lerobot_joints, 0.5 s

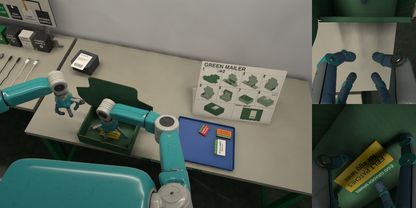R joints 72 12 -78 70 -106 79 -96, 447 11 864, 0 1 -100, 98 -20 0, 58, tips 0 -36 123, 79 0 121, 0 36 122, -84 0 118. L joints 68 48 -64 94 -99 90 -88, 486 206 973, 0 0 -100, -83 -56 0, 43, tips 0 28 123, 28 0 123, 0 -29 124, -28 0 123. Torso joints 511. Base. Camera -133 -191 1983, 57 -1 -82, 7 -100 6
{"right_j1.pos": 72.5, "right_j2.pos": 12.0, "right_j3.pos": -78.5, "right_j4.pos": 70.4, "right_j5.pos": -106.1, "right_j6.pos": 79.1, "right_j7.pos": -95.8, "right_grip.pos": 46, "right_thumb_x.pos": 0.0, "right_thumb_y.pos": -35.9, "right_thumb_z.pos": 122.6, "right_index_x.pos": 79.2, "right_index_y.pos": 0.0, "right_index_z.pos": 120.7, "right_middle_x.pos": 0.0, "right_middle_y.pos": 35.9, "right_middle_z.pos": 121.9, "right_ring_x.pos": -84.0, "right_ring_y.pos": 0.0, "right_ring_z.pos": 117.8, "left_j1.pos": 68.4, "left_j2.pos": 47.5, "left_j3.pos": -63.9, "left_j4.pos": 93.7, "left_j5.pos": -99.2, "left_j6.pos": 90.3, "left_j7.pos": -88.3, "left_grip.pos": 34, "left_thumb_x.pos": 0.0, "left_thumb_y.pos": 27.9, "left_thumb_z.pos": 123.3, "left_index_x.pos": 27.6, "left_index_y.pos": 0.0, "left_index_z.pos": 122.9, "left_middle_x.pos": 0.0, "left_middle_y.pos": -28.6, "left_middle_z.pos": 123.7, "left_ring_x.pos": -27.8, "left_ring_y.pos": 0.0, "left_ring_z.pos": 122.9, "t1.pos": 510.8, "forward.pos": 0.0, "left.pos": 0.0, "turn_left.pos": 0.0}

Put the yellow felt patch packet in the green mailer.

{"right_j1.pos": 73.7, "right_j2.pos": 13.1, "right_j3.pos": -77.6, "right_j4.pos": 72.3, "right_j5.pos": -105.0, "right_j6.pos": 80.6, "right_j7.pos": -94.9, "right_grip.pos": 60, "right_thumb_x.pos": 0.0, "right_thumb_y.pos": -41.6, "right_thumb_z.pos": 123.6, "right_index_x.pos": 93.1, "right_index_y.pos": 0.0, "right_index_z.pos": 111.0, "right_middle_x.pos": 0.0, "right_middle_y.pos": 47.4, "right_middle_z.pos": 124.0, "right_ring_x.pos": -95.1, "right_ring_y.pos": 0.0, "right_ring_z.pos": 109.2, "left_j1.pos": 68.4, "left_j2.pos": 47.6, "left_j3.pos": -63.9, "left_j4.pos": 93.7, "left_j5.pos": -99.2, "left_j6.pos": 90.3, "left_j7.pos": -88.2, "left_grip.pos": 34, "left_thumb_x.pos": 0.0, "left_thumb_y.pos": 28.0, "left_thumb_z.pos": 123.3, "left_index_x.pos": 27.9, "left_index_y.pos": 0.0, "left_index_z.pos": 122.9, "left_middle_x.pos": 0.0, "left_middle_y.pos": -28.7, "left_middle_z.pos": 123.6, "left_ring_x.pos": -28.2, "left_ring_y.pos": 0.0, "left_ring_z.pos": 123.0, "t1.pos": 510.8, "forward.pos": 0.0, "left.pos": 0.0, "turn_left.pos": 0.0}
